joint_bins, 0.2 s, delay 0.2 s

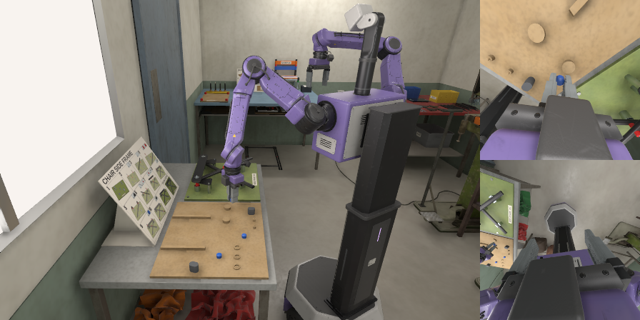R joints 151 24 72 99 2 -114 105, 356 -38 464, 0 0 -100, 0 -100 0, 94. L joints 135 25 -61 128 84 -34 -27, 161 538 65, 0 1 -100, 99 14 0, 16. Torso joints 779. Base. Camera -743 992 702, 80 -43 -41, -47 -88 1

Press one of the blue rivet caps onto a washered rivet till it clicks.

128 128 128 128 128 128 128 255 120 118 132 105 114 109 160 1 128 128 128 128
